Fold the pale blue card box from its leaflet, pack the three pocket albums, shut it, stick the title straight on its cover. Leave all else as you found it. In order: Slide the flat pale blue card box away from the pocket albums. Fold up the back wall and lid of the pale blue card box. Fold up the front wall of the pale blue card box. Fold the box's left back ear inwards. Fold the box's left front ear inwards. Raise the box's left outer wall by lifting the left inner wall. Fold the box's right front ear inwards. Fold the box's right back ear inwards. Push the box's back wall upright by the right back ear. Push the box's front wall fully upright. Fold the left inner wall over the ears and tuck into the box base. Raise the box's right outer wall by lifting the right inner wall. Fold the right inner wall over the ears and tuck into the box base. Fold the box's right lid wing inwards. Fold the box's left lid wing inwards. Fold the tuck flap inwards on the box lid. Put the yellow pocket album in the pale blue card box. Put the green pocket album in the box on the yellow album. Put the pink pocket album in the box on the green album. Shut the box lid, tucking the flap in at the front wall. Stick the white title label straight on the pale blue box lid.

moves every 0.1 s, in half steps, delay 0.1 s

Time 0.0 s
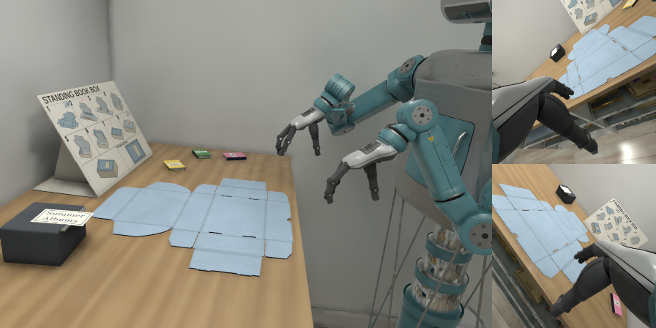C519 R546578512500600500402500481096t515488623i521606624m504606625e591565577 L567582440500600500598500519096t515512623i521394624m504394625e633588423

hold
R500496500 L500496500e495496485
R500488500e506502490 L500488500e494486480
R500480500e513500482 L500480500e499478487
R502476501e513494482 L500474500e504472498
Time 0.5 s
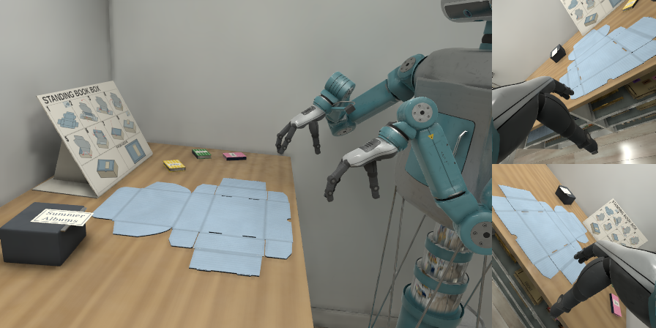C519 R545577511500600500402500481096t515488623i521606624m504606625e591565577 L567580440500600500598500519096t515512623i521394624m504394625e632587421

R500474500e512488484 L500474500e504472500
R500478500e511492486 L500478500e504476500
R500484500e510498485 L500486500e503484499
R500494500e509506486 Le503492499
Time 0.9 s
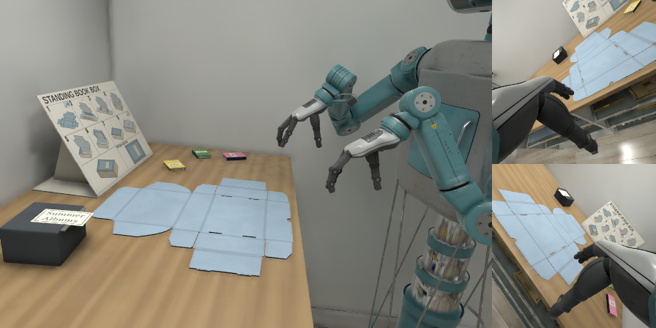C519 R546571512500600500402500481096t515488623i521606624m504606625e594563573 L567575440500600500598500519096t515512623i521394624m504394625e632581421

hold
hold
hold
B504503495
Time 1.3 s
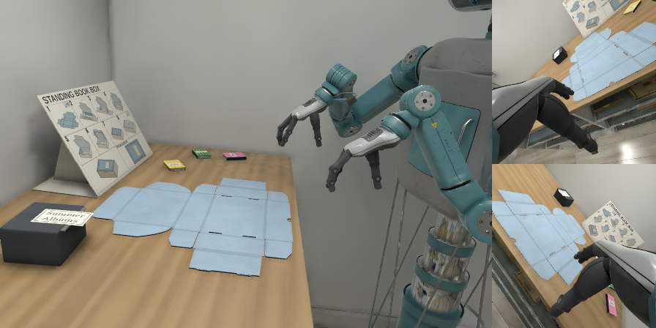C519 R546571512500600500402500481096t515488623i521606624m504606625e595564571 L567575440500600500598500519096t515512623i521394624m504394625e633580421

B515510483
B528519469
B537526459
B541528455
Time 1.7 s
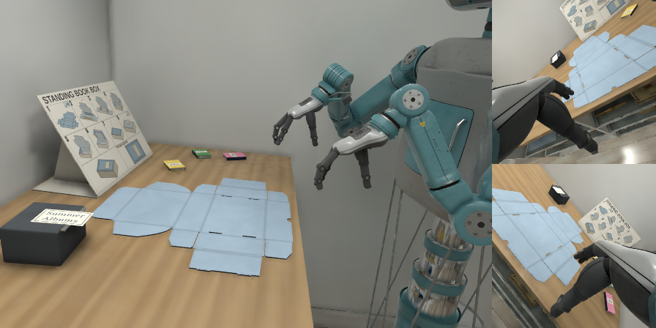C519 R541571512500600500401500487096t515488623i521606624m504606625e594564569 L558574439500600500599500513096t515512623i521394624m504394625e624580417

B538526458
B529520468
B515511482
hold
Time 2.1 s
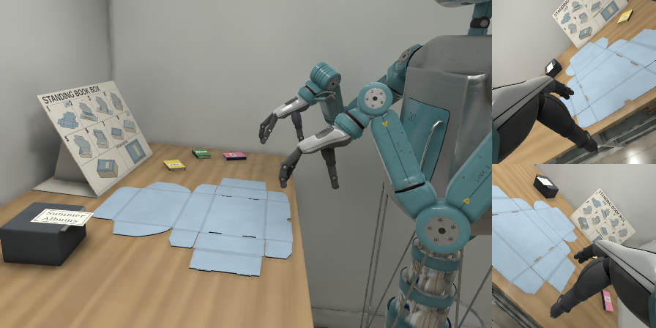C519 R531571512500600500400500498096t515488623i521606624m504606625e591564563 L540575438500600500600500502096t515512623i521394624m504394625e603580408

hold
hold
hold
hold
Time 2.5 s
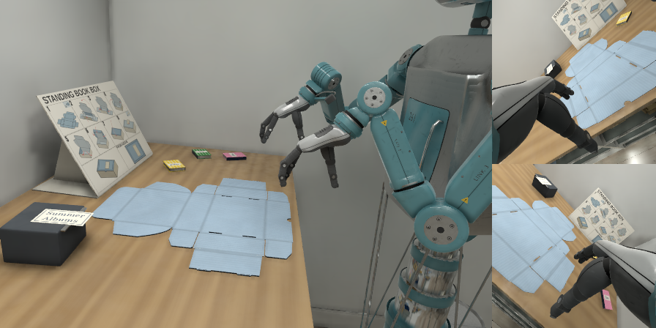C519 R532571513500600500400500499096t515488623i521606624m504606625e591564563 L540574439500600500600500501096t515512623i521394624m504394625e601580408

hold
R497502501 L498502499502502501500
R481514504501498498500 L485518483512506503500e515506457
R461526509 L466536467524512508500e526508414
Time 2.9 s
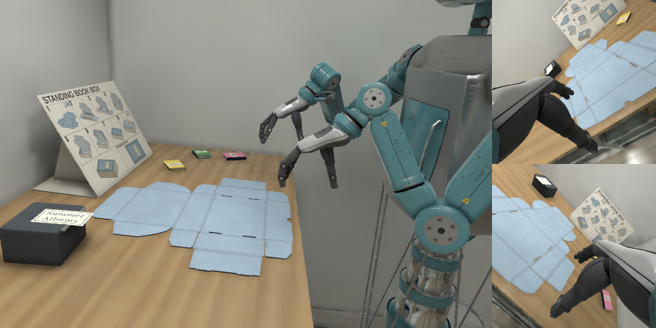C519 R531572513501600500400501498096t515488623i521606624m504606625e591563563 L539576438499600503600501499096t515512623i521394624m504394625e602580404

R443538511502496497500 L449546454526516507500e523498392
R432546514504494498500 L435546450522516507500e510490409
R427550518504494498500 L419540452508514503500
R426550520504496498500 L412532456497512498500
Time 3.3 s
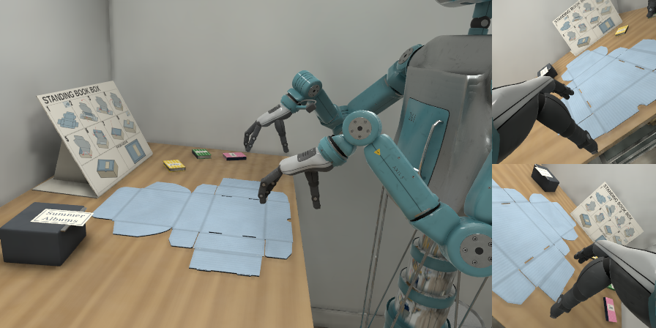C519 R519580516503600502400503495096t515488623i521606624m504606625e590563562 L528584429497598517599505490096t515512623i521394624m504394625e605580389

R424550519502496497500 L407524460486510496500
R426552517502496497500 L407522460482508495500
R432554514504494498500 L409524461482508495500
R442558513 L409524461482510495500
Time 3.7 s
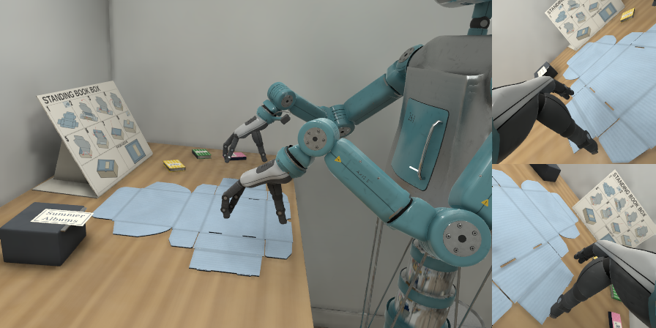C519 R504591520506600505401507492096t515488623i521606624m504606625e584562559 L509590421502600507598500482096t515512623i521394624m504394625e593574385

R464560508502498501500 L410528462482510495500
R485554505 L417532467482508495500
R499534502 L447546479488506497500
R502512501 L479554492
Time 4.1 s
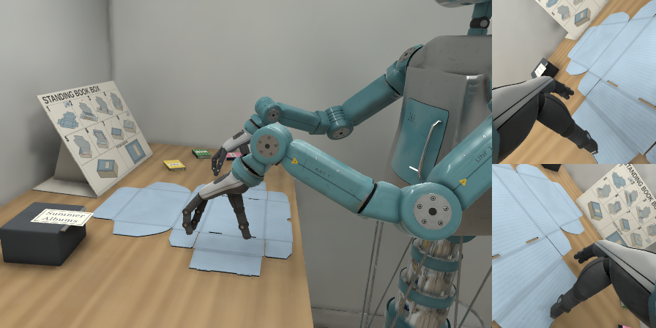C519 R498603522507600506401507490096t515488623i521606624m504606625e582562555 L491596413506600495597493476096t515512623i521394624m504394625e579564386

R501502498500500500500 L496540500
R500500500
L499502502499500502500
hold
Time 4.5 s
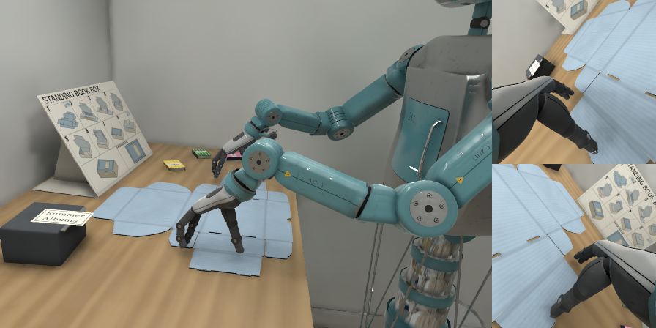C519 R498603521507600506401507490096t515488623i521606624m504606625e583563554 L490603412506600494597493476096t515512623i521394624m504394625e578564388

hold
R501504498 L503504499
R502508497 L503510499
R504512498 L503512499
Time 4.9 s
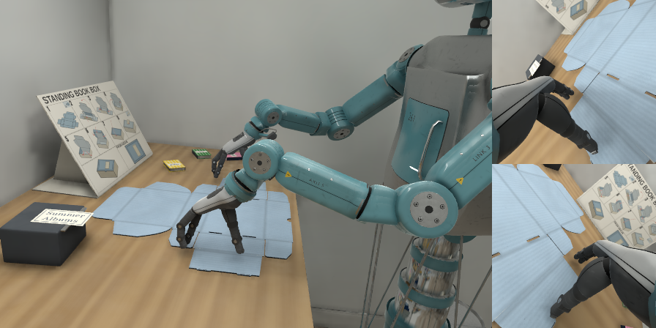C519 R498604521507600506401507490096t515488623i521606624m504606625e583563554 L490604412505600493597493476096t515512623i521394624m504394625e578564388

R504512498 L502512501
R502512497 L502512501
R502512497 L502512501
R501510498 L503512499
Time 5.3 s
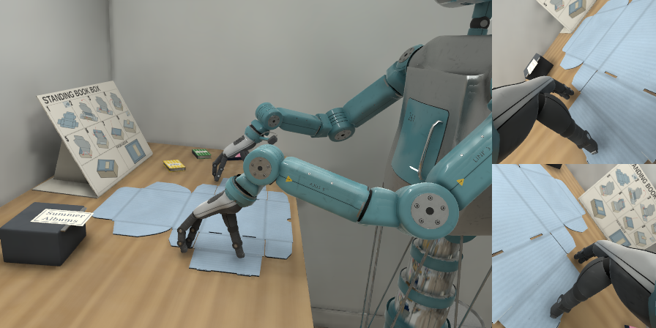C519 R498606521507600506401507490096t515488623i521606624m504606625e583564554 L490606412505600493597493476096t515512623i521394624m504394625e579565388

R501510498 L503510499
R502510497 L502510501
R502512497 L502510501
R502514497 L502512501
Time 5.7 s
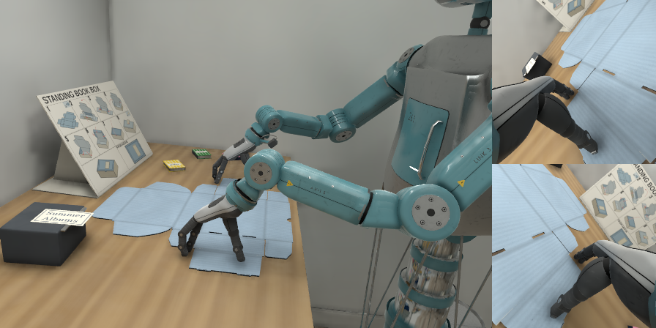C519 R499608520506600506401507490096t515488623i521606624m504606625e584564554 L491608412505600493597493476096t515512623i521394624m504394625e579565388

R500500500 L500500500
R499498502
hold
hold
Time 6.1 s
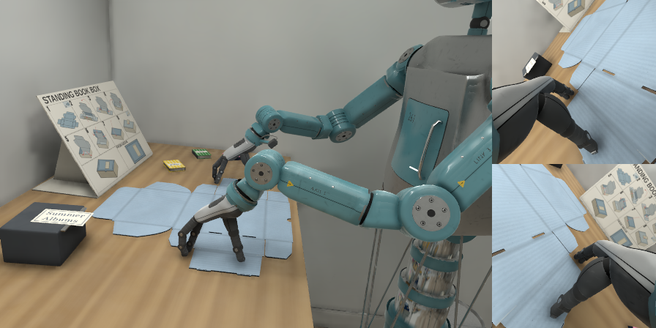C519 R498608520506600506401507490096t515488623i521606624m504606625e584565554 L491608413505600493597494476096t515512623i521394624m504394625e580565388

L500500500
hold
R506502494 L507502504
R514506485 L517506511
R524508480 L531508510
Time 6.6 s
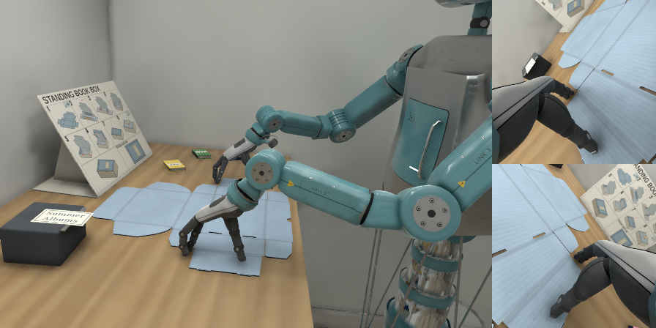C519 R499608520506600506401507490096t515488623i521606624m504607625e584565553 L491608413505600493597494476096t515512623i521394624m504393625e580566388

R538508484 L545508507
R552508488m501498501 L554508504m501502501
R563508495m501497501 L563506502499498497500m501503501
R569508499m501496501 L568506500m501504501
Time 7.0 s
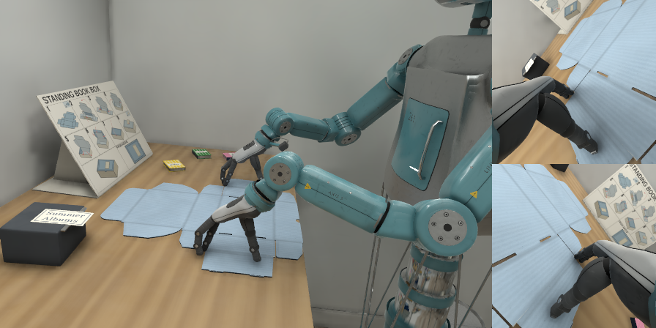C519 R507608516505600506401505490096t515488623i521606624m504610625e589567555 L501608415504600493597495476096t515512623i521394624m504391625e587570386

R571508500m501495501 L569506499m501505501
R572506498m501494501 L569506499
R573506496m501494502 L570506497m500505501
R570506497m500494502 L566506497m500505501
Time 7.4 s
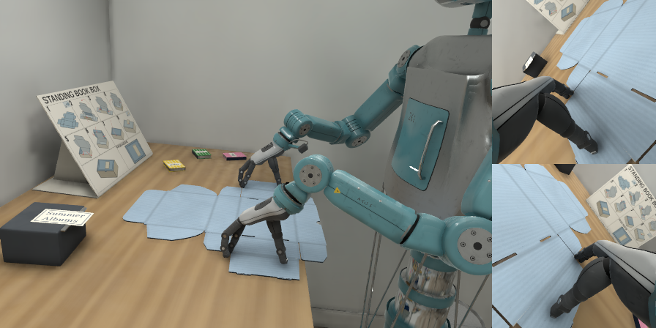C519 R521608516504600506401505490096t515488623i521606624m505608625e599570560 L515608414503600493597495477096t515512623i521394624m505392625e598575381

R565506498i501499501 L561506496i501501500m500505501
R544500502m500494501 L541500495
R514490509 L511488490m500505502
R493472512 L491470487m500504501
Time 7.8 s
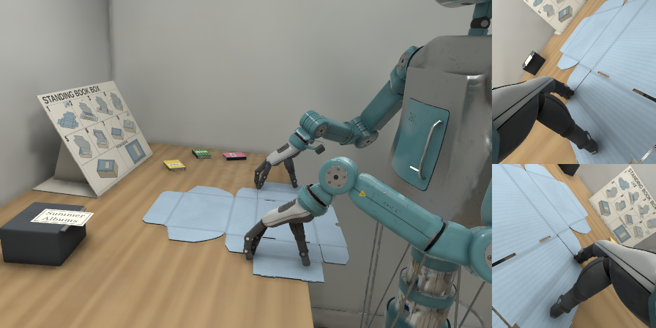C519 R532608516505600506401506490096t515488623i522604625m505604626e607571564 L525608413504600493597494477096t515512623i522395624m504395625e608577378

R487452513m500501500 L486452489m500499500
R491446511i500502499m500504499 L489446491m500497499
R495452508 L494450491m500496499
R497466505 L496466495
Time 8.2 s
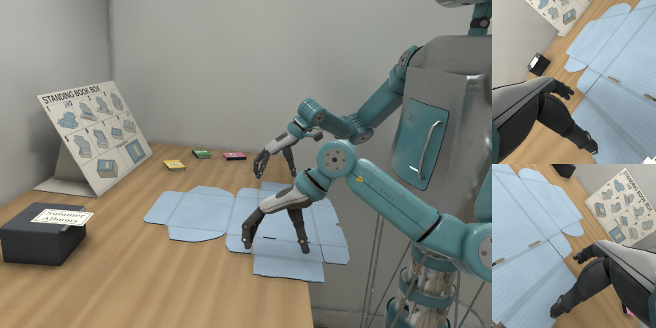C519 R530599518506600506401507490096t515488623i521603625m505605626e604568566 L522598411505600493597493477096t515512623i522395624m504395626e603575376

R498484503 L497484498
hold
R500500500
hold
R496500500494502498500t500505501i500497500m499494500 L506502509501506498500t500495501i499510501m500506500
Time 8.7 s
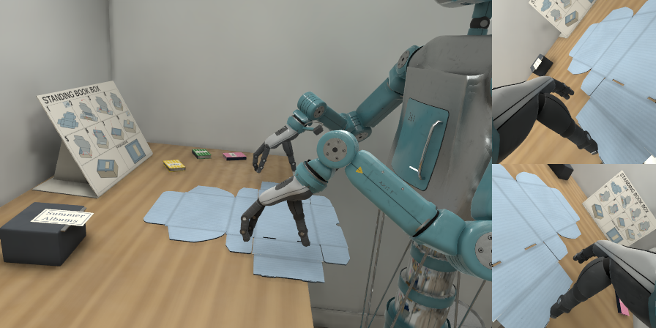C519 R530595519507600506401507490096t515488623i521601626m505606625e602567566 L522595410505600493597493477096t515512623i522395624m504394625e601574376

R485498502482506495500t500511501i500492500m499489500 L519504526504514498500t500489501i499516501m500511500
R478496505471510494500t500512501i500492499m500488500e500496507 L529506540504520498500t500488501i500515501m500512500
R478496505467512493500t500513500m500488500 L535508550507524497500t500487500i500513500m500512500
R478496505465512492500t500512500i500494499m500488500 L535508553508528495500t500488500i500513500m500512500
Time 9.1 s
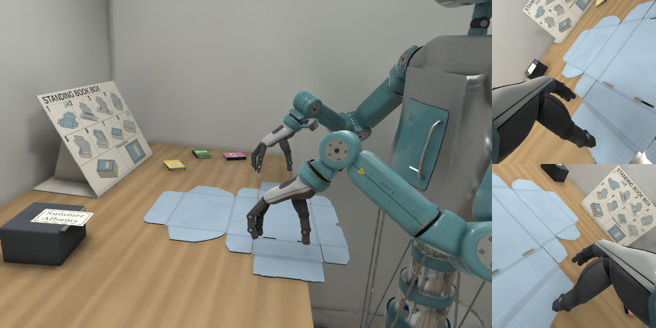C519 R527595519509599494401509493082t515497624i521593627m504597625e602567567 L526596415506600494594492468082t515503624i521409625m504403625e602575376

R477498502465512492500t500512500i500489500m500488500 L539508555508530495500t500488500m500512500
R476498504468512491500t500511500i500487500m500488500 L539510555508528495500t500488500i500505500m500512500
R478500505468512491500t500505500i500494500m500495500 L540510556509528496500t500495500i500503500m500501500
R478500505467512493500t500503500i500495500m500495500 L538508557509530496500t501483498i500512498m500504499
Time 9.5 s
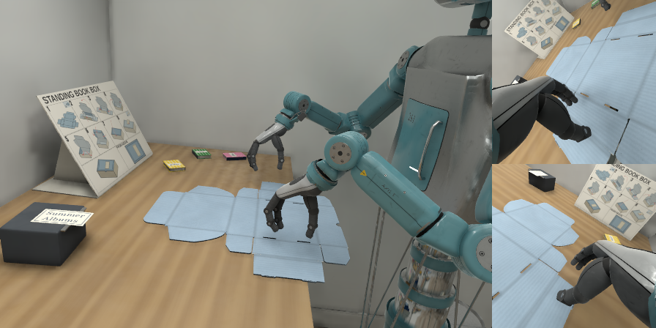C519 R523594519514594468401514499056t515511624i521582625m504582625e602567566 L534598427508600498586492449054t515489624i521421625m505418625e604576377

R479500503467512493500t500499500i500499500m500499500 L538508557508530495500t500499500i500501500m500503500
R477498502467512493500t500509499i500493499m500496499 L538508557508528495500t500491499i500506499m500506499
R476500504468512491500t500501500i500499500m500499500 L539510555508528495500t499505501i500494501m500502500
R477500502468512491500t500507500i500495500m500497500 L540510556508528495500
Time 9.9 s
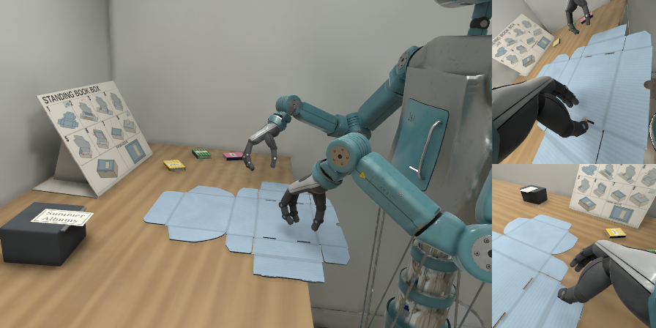C519 R518593519515582445402520504049t515514624i521578625m504578625e602568564 L542599439511599502573493431041t516480624i521426625m505422625e605577380

R479500503468512491500t500498500i500502500m500501500 L539508555509530496500
R479500503467512493500m500501500 L538508557509530496500
R479502503467512493500i500503500 L538508557508528495500
R480502502467514493500 L538508557508528495500
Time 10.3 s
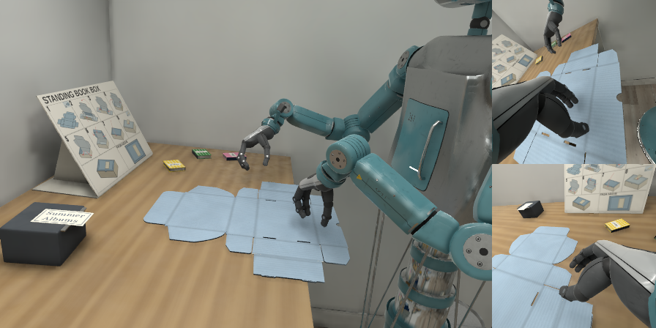C519 R513593518514565425404527506045t515517624i521576625m504577625e601570561 L551601451515599505556496417046t515483625i521423625m505422625e605578383

R480500502468514491500 L538508557508528495500
R478500501468512491500 L539510555508528495500
R478502501468512491500 L537508554508528498500
R478502501469512492500 L535508550508526498500
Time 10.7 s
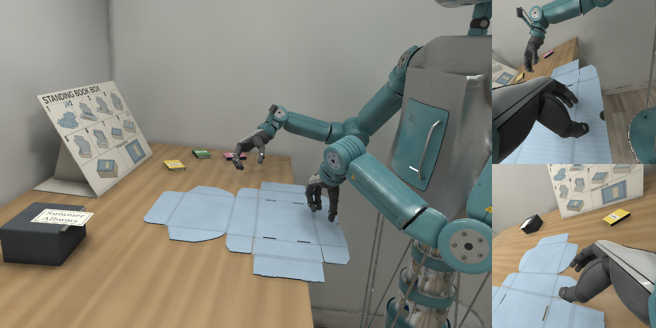C519 R509592518509544411406534507047t515516624i521578625m504578625e599572557 L559603463519598507537499407046t515484625i521423625m505422625e603579388

R481502500469512492500 L531506545507524497500e483496515
R486508496475508494500 L522510533504516498500e481492504
R494520491488504497500 L508520514
R500528486 L501528503501502498500
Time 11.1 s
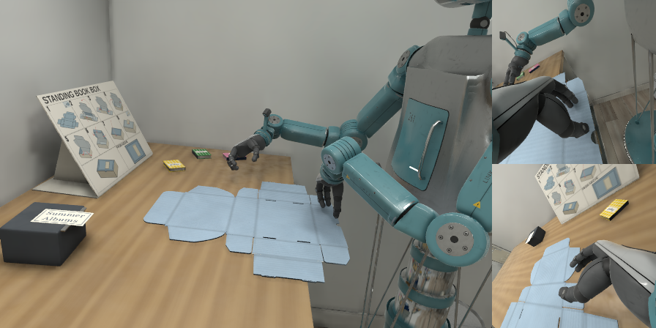C519 R505592518504523403409541506047t515516624i521578625m504578625e597573553 L566605473522597507521502402046t515484625i521423625m505422625e601579392

R501532484 L498530499
R501532484 L498530499
R501532484 L498530499
R501524479 L498524499m499499501
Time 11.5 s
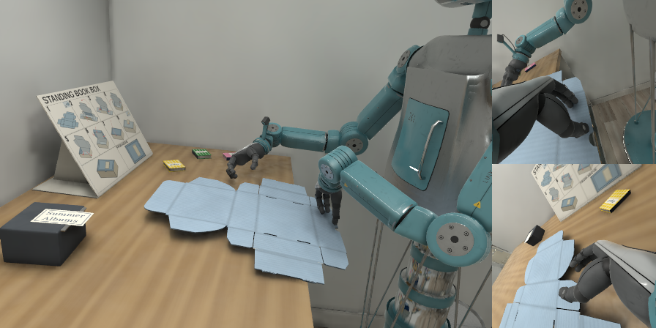C519 R504598515503522402409541506047t515516624i521578625m504578625e597574550 L566611473522597508520503402046t515484625i521423625m505423625e601579391

R501512468
R503504462 L500504500
R502500459
R503500457
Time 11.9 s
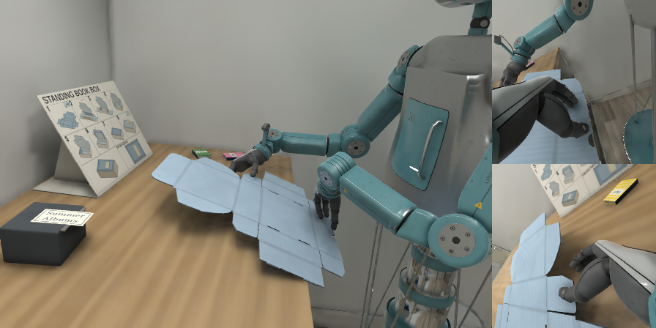C519 R505602509503522403409541506047t515516624i521578625m504578625e597575546 L566614473522597508520503402046t515484625i521423625m504422625e602579391

R503500457
R502500459
R502500459
R501502468499500502500 L500496500
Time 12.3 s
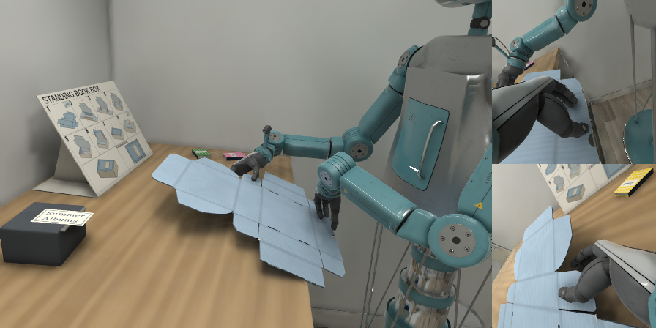C519 R505601499503522403409541506047t516516624i521578625m504578625e599577542 L566614473522597508520503402047t515484625i521423625m504422625e602579391

R501504484501500503500t499500501 L500490500
R499506497501500506500 L500484500
R499506502 L502482501
R499504502500500504500 L500478500499500502500
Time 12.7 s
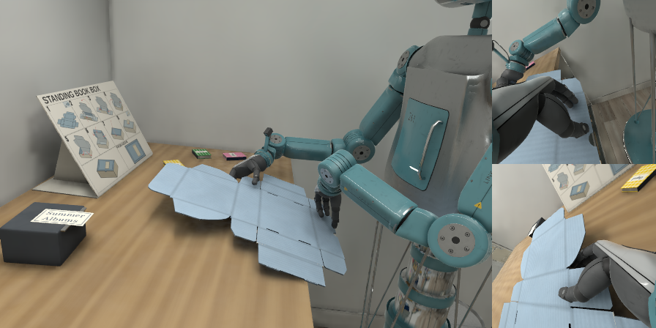C519 R505602495503523403408539506047t515515625i521578625m504578625e599578540 L566612473522597507520503402047t515484625i521423625m504422625e602579391

L494470501497500508500
Rt500500499 L490464501497500512500
L489462503494502513500
L492472502496502510500
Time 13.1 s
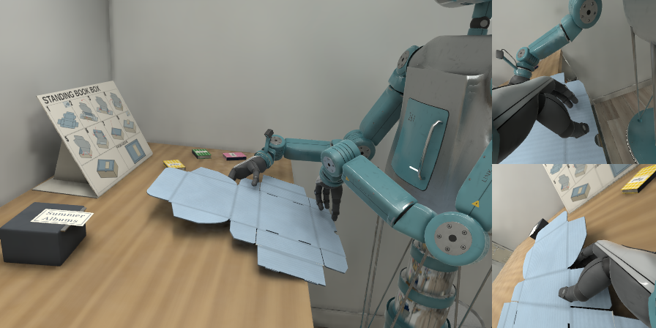C519 R505603496502523403407537506047t515516625i521578625m504578625e599578540 L565606473517598506520502402047t515484625i521423625m504422626e600578391

L496486502
L500498500499500502500
L500500500
hold
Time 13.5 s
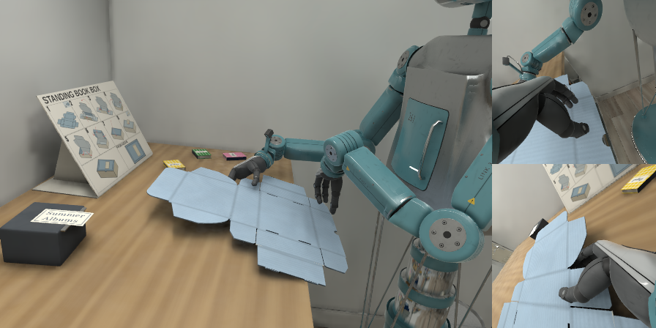C519 R505603496502523403407537506047t515516624i521578625m504578625e599578540 L563602473513599504520501402047t515484625i521423625m504422626e598578392

L492500495500500507500t500505500i500495500m500495500
L478500486498502522500t500511500i500489500m500490500
L466502479495504535500t500513500i500488500m500488500
L461502475494504539500
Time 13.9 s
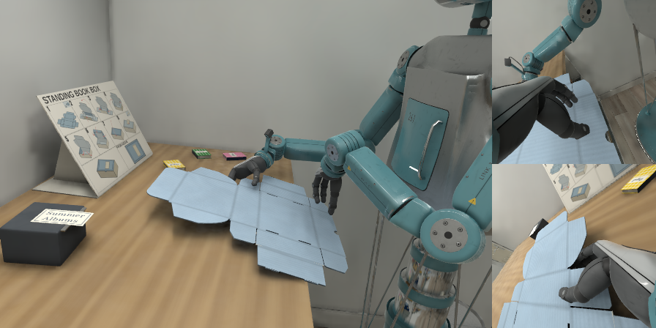C519 R505603496502523403407537506047t515516624i521578625m504578625e599578540 L561602472506600503519502402055t515488625i521418625m504418626e598577390

L459502474496504540500
Ri500499500 L461504475496504540500
Ri500499500 L461504475496504540500
Ri500499501 L461504475496504540500
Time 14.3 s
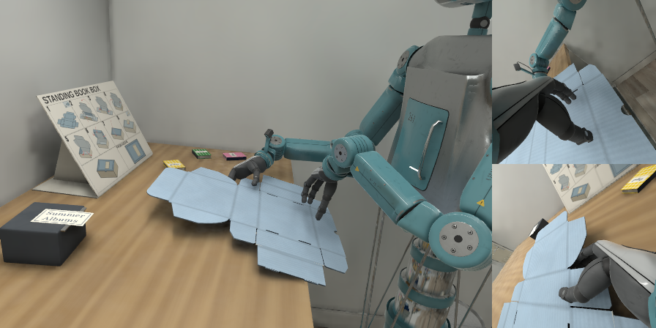C519 R505603496502523403407537506047t515516624i521578625m504578625e599578540 L551603467477597500515504401073t515497625i521410625m504409626e599576384

L461506475497504538500
L459506474496504540500
L459506474496504540500
L459508474496502540500
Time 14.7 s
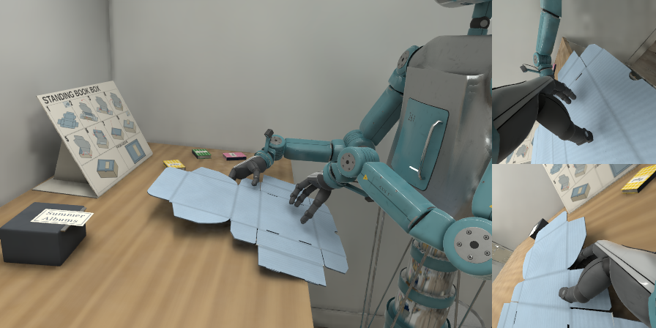C519 R505603496502523403407537506047t515516624i521577626m504578625e599578540 L542603461450586499511505401073t515498625i521410625m504409626e602576378

Ri500500499 L467516477496502533500
Ri500501499 L478526486498502522500
L490536494498502511500
L497540498
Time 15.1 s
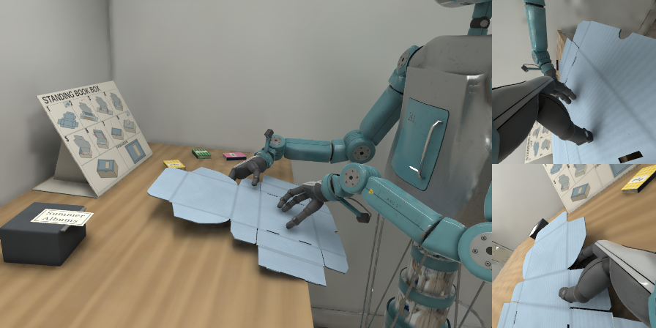C519 R505603496502523403407537506047t515516624i521577625m504578625e599578540 L534606457431572499507505400073t515498625i521410625m504409626e606576374

L498538496
Ri501498500 Lt504499500
R497498501500502500500 Lt506499500i503499501
R497498501i502497500 Lt508499501
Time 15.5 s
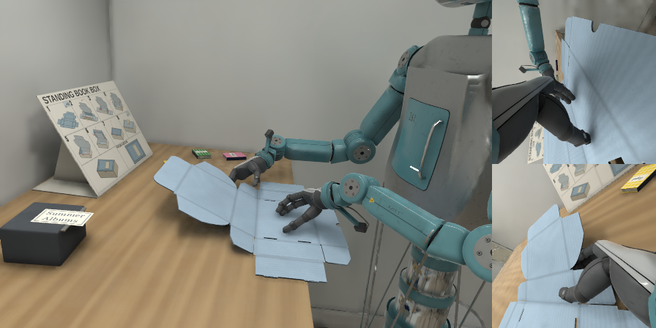C519 R506603495503523403408538506048t515516624i520580625m504578625e599578540 L533609457429570500507506400073t510498624i518410625m504409626e608576374

Ri502496500 Lt509499501
R502490497502498508500 Lt510499500i504499500
R511474490503496521500i501496500 Lt511499500
R523464486508494529500i501496500 Lt507496501i504501501m501501500
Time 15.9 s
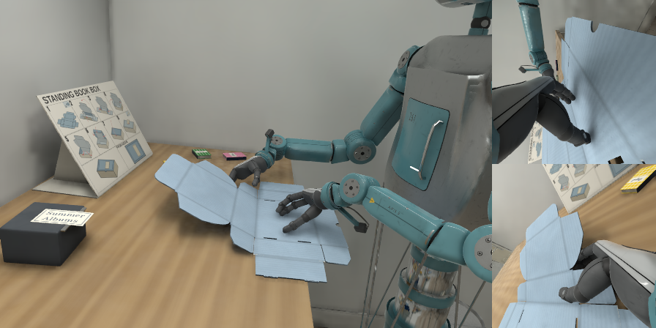C519 R506602495502523403407536507048t515516624i521579625m504578625e600578540 L533609457428570500506506400073t510498624i518410625m504409626e608576374

R532462483510494530500 Lt505490501i503505500m501503499
R541470481511496528500i501495500
R547478482510498525500 Lt505493501i503504500m500501500
R550486484510498525500 Lt505496501i503503501
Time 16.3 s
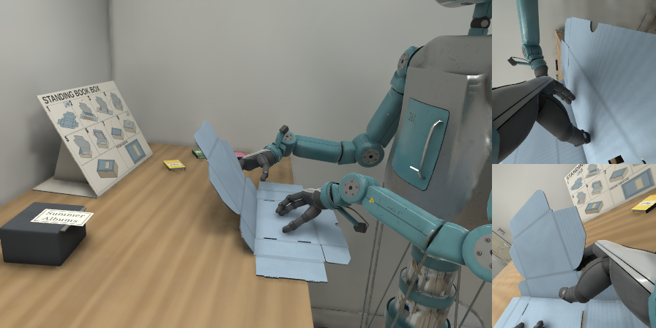C519 R513595492498531405401514506048t515516624i521579626m504578625e611581540 L533609457428570499507506400070t510495624i518410625m504412625e608576374

R551494487510498525500i501495499 L502522497t506498501i503502501
R554500489508498524500i500495499 Lt506499501i503501501m500499500
R555506492506498525500
R552514493503498525500i500496500 Lt506500500
